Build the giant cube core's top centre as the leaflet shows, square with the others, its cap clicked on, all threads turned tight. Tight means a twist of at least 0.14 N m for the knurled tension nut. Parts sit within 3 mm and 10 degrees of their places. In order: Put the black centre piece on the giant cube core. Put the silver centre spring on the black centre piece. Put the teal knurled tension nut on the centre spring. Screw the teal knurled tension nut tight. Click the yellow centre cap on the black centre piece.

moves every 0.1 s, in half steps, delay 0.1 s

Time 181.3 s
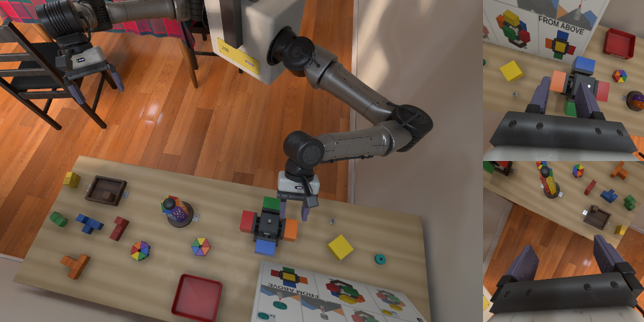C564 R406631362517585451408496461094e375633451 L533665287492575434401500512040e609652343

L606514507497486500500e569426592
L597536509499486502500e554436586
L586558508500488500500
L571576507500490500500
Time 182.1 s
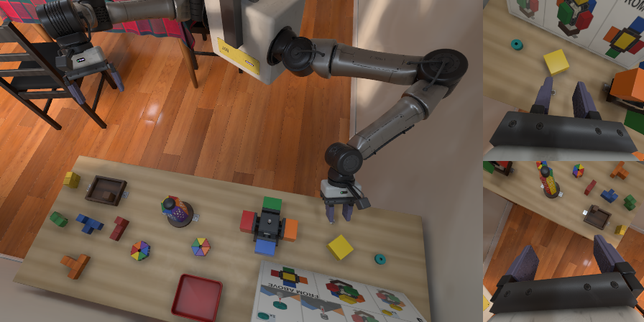C564 R406631362517585451408496461094e375633451 L568692290503573432400500496037e627632369

L516568502500498500500
L506546502
L502528501
L500514500
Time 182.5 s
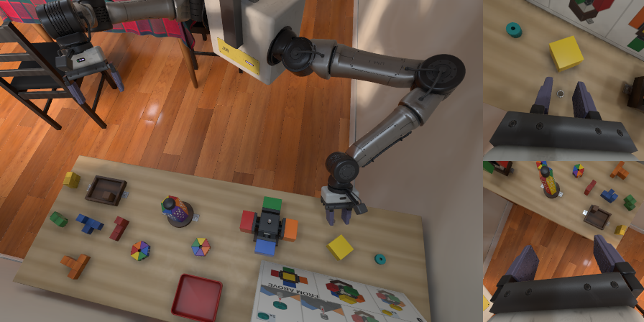C564 R406631362517585451408496461094e375633451 L570702290503573432400500495037e627634367

hold
hold
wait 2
L500508497
L501516496
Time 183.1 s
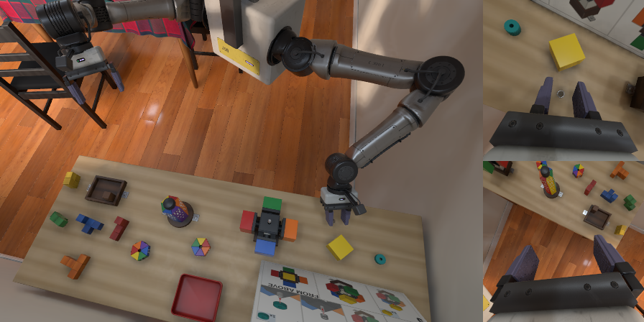C564 R406631362517585451408496461094e375633451 L570704290504573432400500495037e627634367

L500528497499500502500
L500534500499500502476
L499530502
L500518500
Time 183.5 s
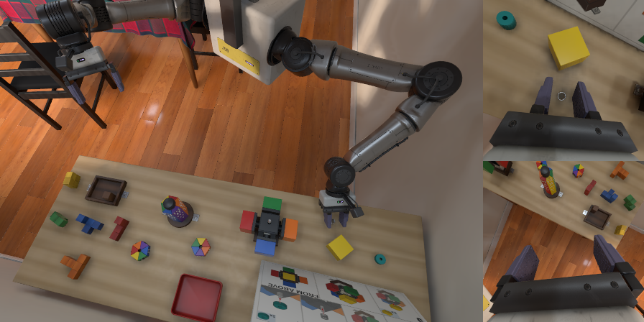C564 R406631362517585451408496461094e375633451 L570710290503573432400499495037e626637364

L500508500
hold
L500500500
hold
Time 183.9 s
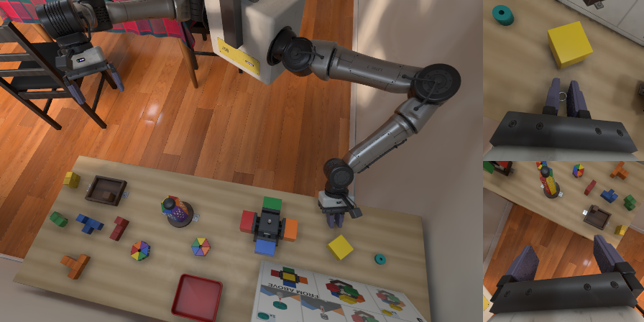C564 R406631362517585451408496461094e375633451 L570711290503573432400499495016e626637364

hold
L500500500500500500496
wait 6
L500486500
L496466499
L485436497500502500500
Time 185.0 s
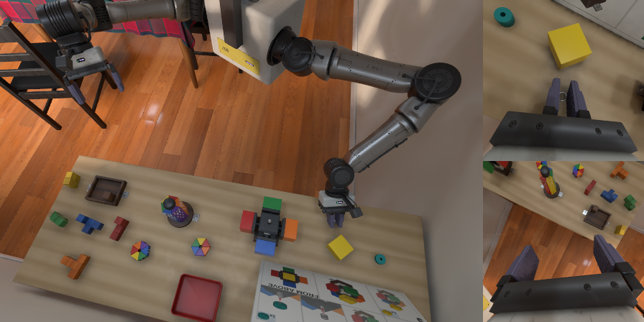C564 R406631362517585451408496461094e375633451 L570709290503573432400499495015e626637364

L471414496500504500500
L453406493500506500500
L440408491500508500500
L428412490500510500500
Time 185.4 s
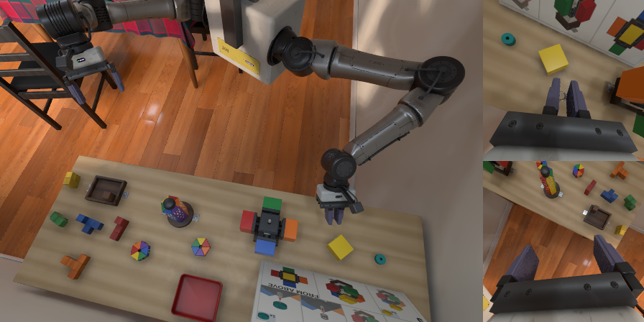C564 R406631362517585451408496461094e375633451 L562691289501573432400499498015e626634366

L421416490500510500500
L415424488500512500500
L411430487500512500500
L406440486500512500500
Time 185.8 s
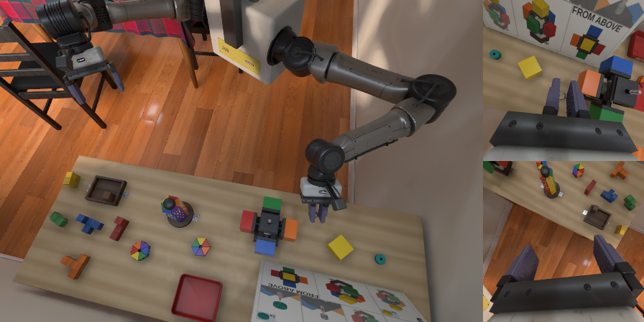C564 R406631362517585451408496461094e375633451 L546674287495573432400500506015e622640357

L402452489500514500500
L408470488497512500500
L417488489497510500500
L434500492500508500500e446530459
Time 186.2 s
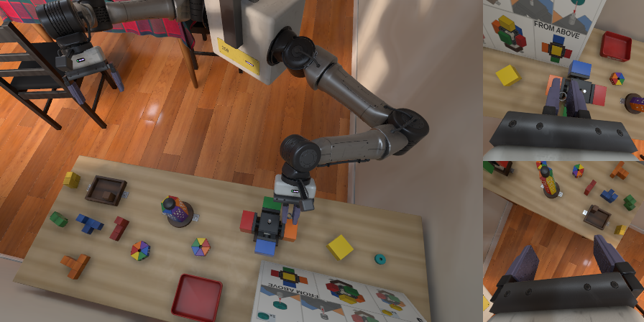C564 R406631362517585451408496461094e375633451 L524665284489573432401500516015e603656338

L450506494500508500500
L467510494
L480514498500504500500
L490512500
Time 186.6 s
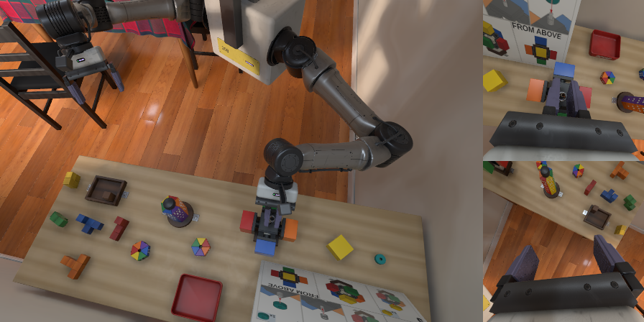C564 R406631362517585451408496461094e375633451 L516667282486573433402500520015e598659334

L497508500
hold
hold
hold
hold
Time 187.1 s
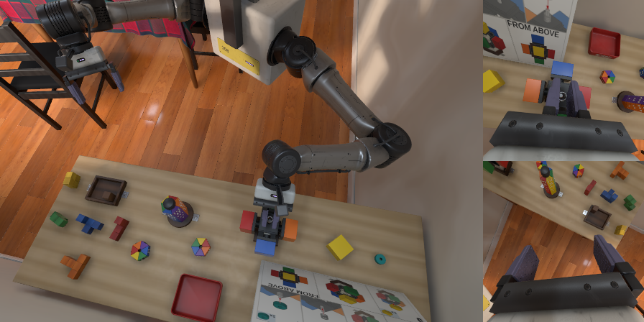C564 R406631362517585451408496461094e375633451 L515668283486573433402500521015e597660334

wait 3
L501504498
L500510500
L500518500
L502522501
L502524501
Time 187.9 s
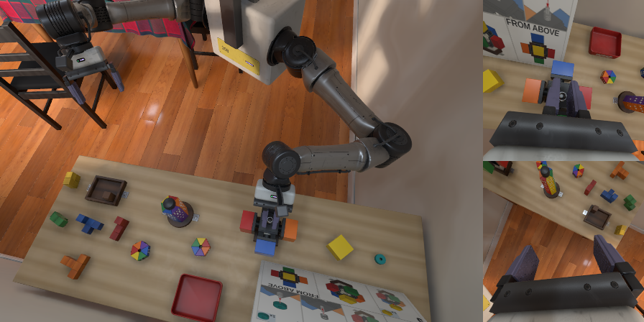C564 R406631362517585451408496461094e375633451 L515670282486573433402500520015e597660334

L500524500
L500518500
L500510500500500500515
L500504500
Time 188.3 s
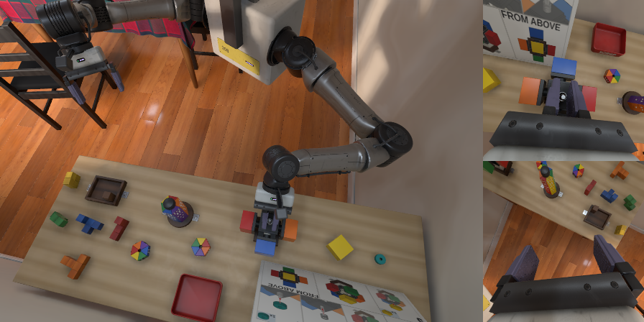C564 R406631362517585451408496461094e375633451 L516675282486573433402500521015e599660335

hold
hold
hold
hold
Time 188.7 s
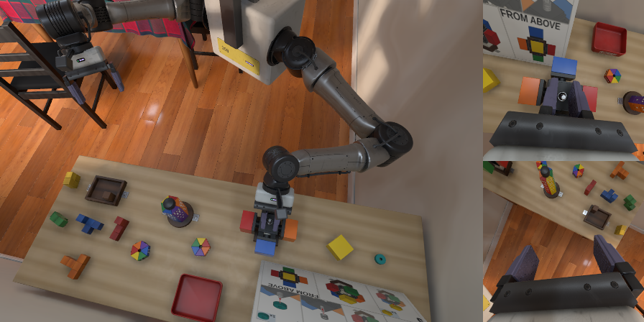C564 R406631362517585451408496461094e375633451 L515675282486573433402500521026e599661335

hold
hold
L500486500
L503470500500498500500
L512448497503494500500
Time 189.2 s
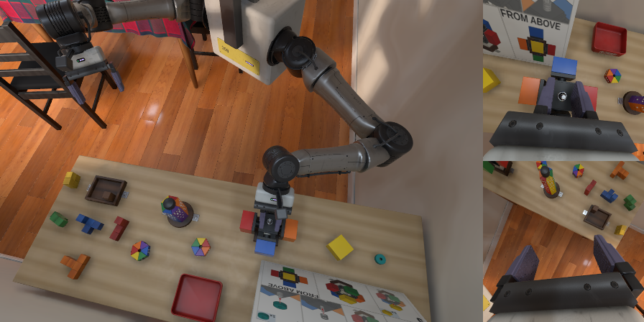C564 R406631362517585451408496461094e375633451 L516674282486573433402500521030e599660335

L527438493508490499516
L551446488514484498500
L572464483517476497500
L591482480521468498500
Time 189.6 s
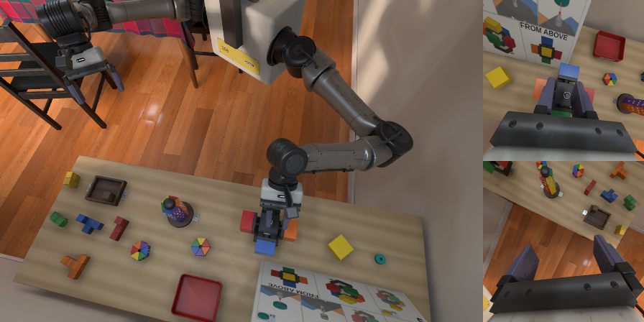C564 R406631362517585451408496461094e375633451 L521663281491577436401499513030e598658334

L602496478526464499500
L608502477526464502500
L608502477525464503500
L608502477526462504500
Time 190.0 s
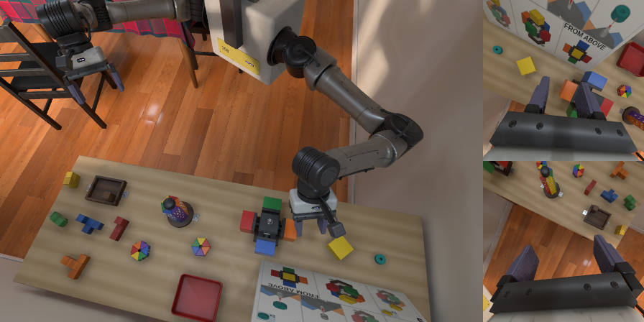C564 R406631362517585451408496461094e375633451 L542661277505587450401499489046e604654338

L605502477525462506500
L605504477524462508500
L605508477526464509500
L600526478523466509500
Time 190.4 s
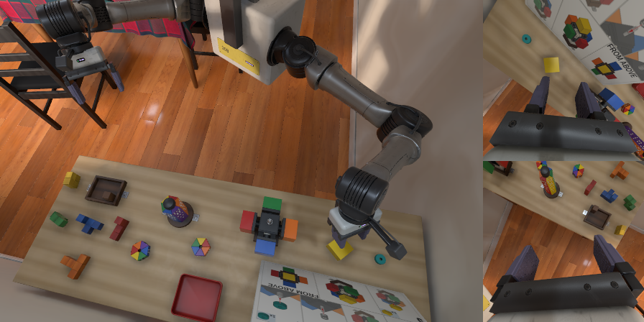C564 R406631362517585451408496461094e375633451 L565662272512595470408499462046e609651342

L591544480519466511500
L582564483517470510500
L571578484515474511500
L562588486513476509500
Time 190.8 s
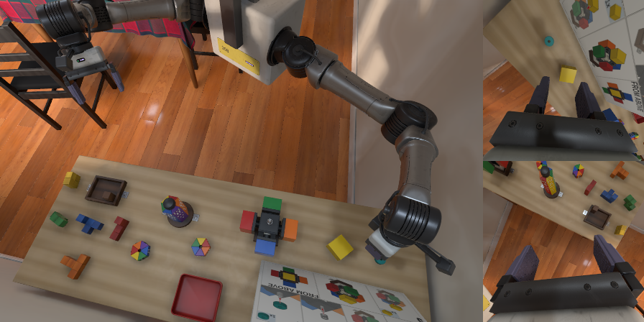C564 R406631362517585451408496461094e375633451 L587673267508599490421500439046e612650345

L557590487510480510500
L547594490509484509500
L539596491505486506500
L525586493505490504500
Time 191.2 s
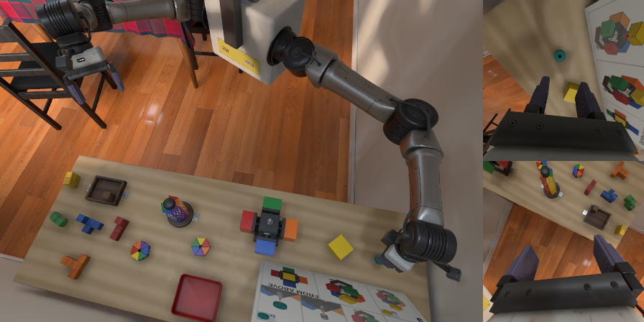C564 R406631362517585451408496461094e375633451 L598692265502600498430500428046e612651346

L515570496503494502500
L507550497
L503530500
L500512500
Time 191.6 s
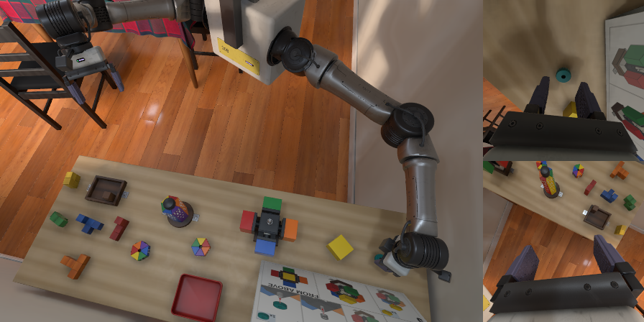C564 R406631362517585451408496461094e375633451 L601705264500600500433500425046e612653345

hold
L500500500
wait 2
L500508500
L500518500
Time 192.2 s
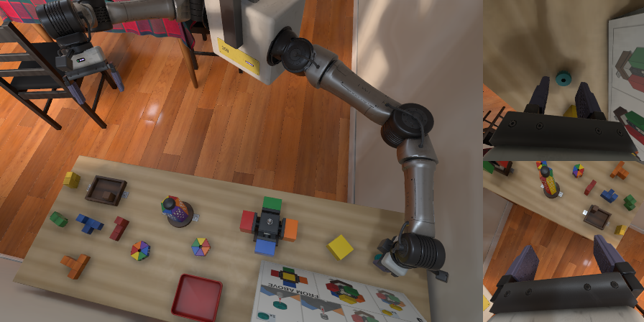C564 R406631362517585451408496461094e375633451 L601707264500600500433500426046e612653345

L498528499
L500534500499500502472
L500528500
L501518498
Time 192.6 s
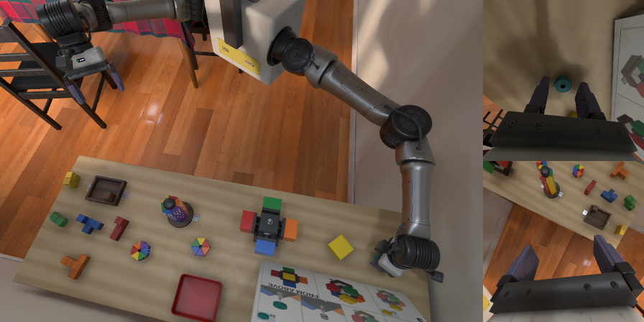C564 R406631362517585451408496461094e375633451 L601713264500600500433500426046e611655344

L501508498
hold
hold
hold
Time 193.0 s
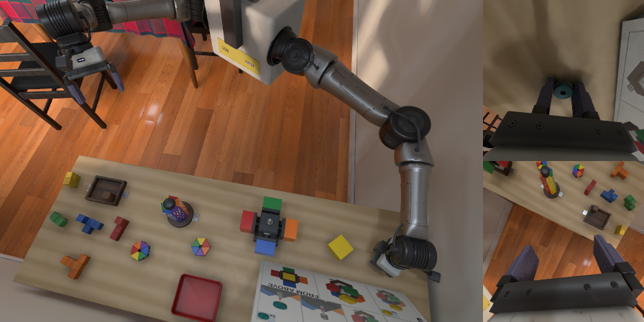C564 R406631362517585451408496461094e375633451 L601715264499600500433499426029e611655344

hold
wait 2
L500486500
L497466500
L486438502500496500500
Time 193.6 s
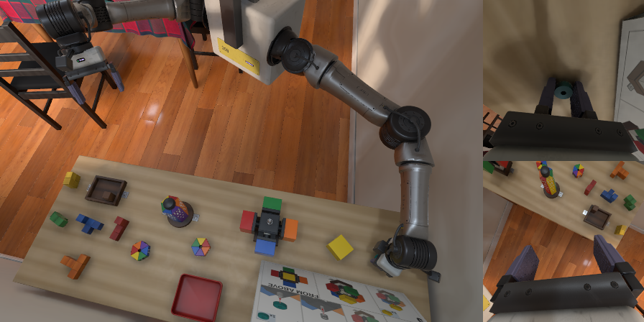C564 R406631362517585451408496461094e375633451 L601714264499600500433499426029e611655344

L473416507501492498500
L456406513500488500500
L442408515500486500500
L433412518500482500500
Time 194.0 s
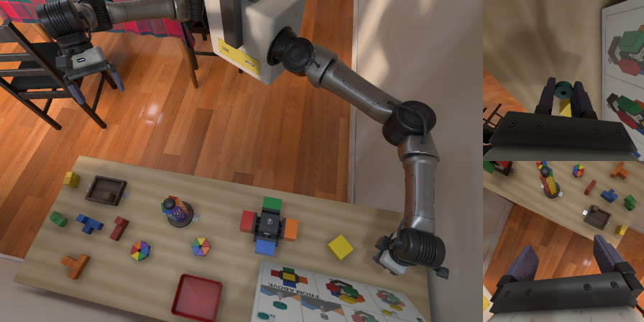C564 R406631362517585451408496461094e375633451 L594695266500600499438499421029e612651346

L426418521502480501500
L420424521502480501500
L416430521502478501500
L409440523500476500500e468512469
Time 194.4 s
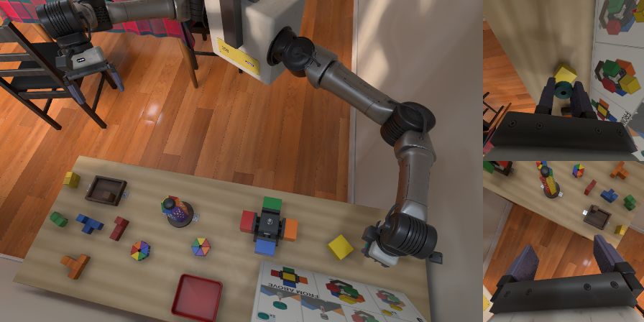C564 R406631362517585451408496461094e375633451 L578678270500600499450499413029e609653342

L402452526500474500500e463510469
L397472527502474501500e459512468
L394488527502472501500e456516468
L393496529500472500500e452516468
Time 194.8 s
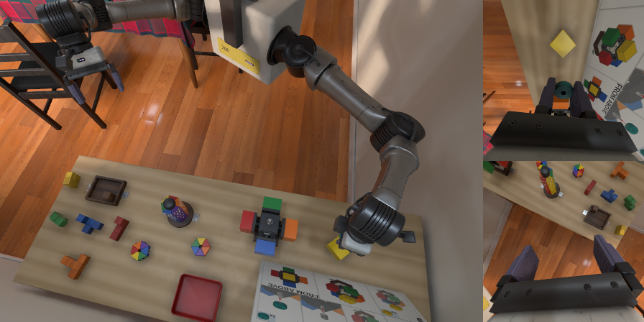C564 R406631362517585451408496461094e375633451 L557669275500600499468499405029e600655335

L393498529500472500500e452510470
L396500528502472501500e451500469
L400500526502474501500e447502471
L412500523500476500500e450500474
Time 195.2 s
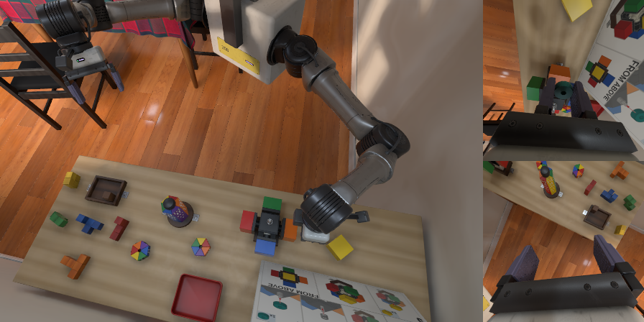C564 R406631362517585451408496461094e375633451 L537669280500600500486500401029e593656331

L423502521500480500500e454500479
L440504518502484501500e465498484
L453506513502486501500e475490490
L470512508500490500500e489490495
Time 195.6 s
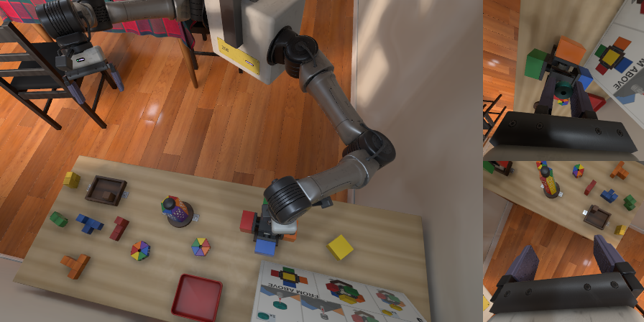C564 R406630362517585451408496461094e375633451 L521669285500600500501500400029e583656326

L482512504e498492499
L493510503e500498500
L497506500e506494502
hold
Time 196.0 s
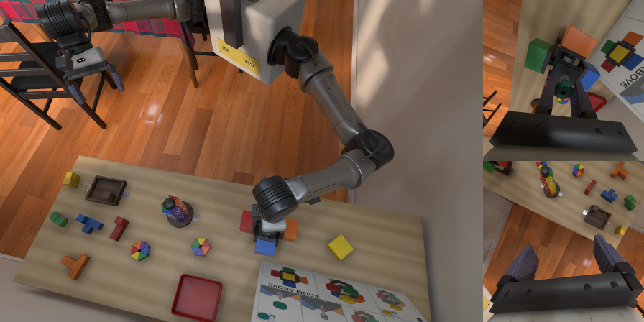C564 R406631362517585451408496461094e375633451 L516671286500600500505500400029e581655325

hold
hold
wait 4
L501502498
L501504498
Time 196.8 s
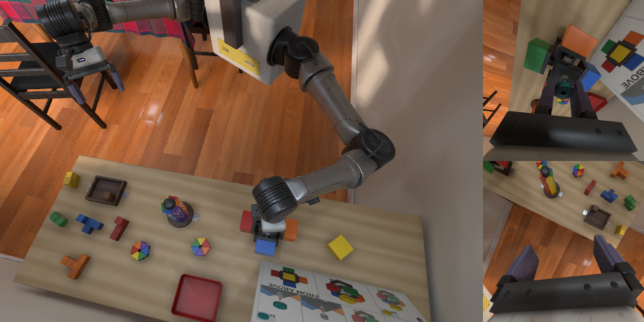C564 R406631362517585451408496461094e375633451 L516672286500600500505500400029e582654325

L501504498
L501506498
L500506500
L500506500
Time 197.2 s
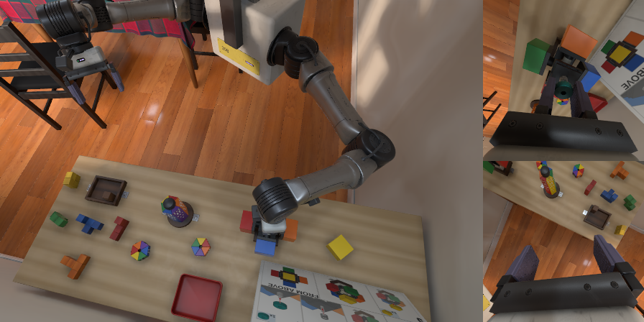C564 R406631362517585451408496461094e375633451 L516673286500600500505500400029e582654325

L500506500
hold
hold
hold
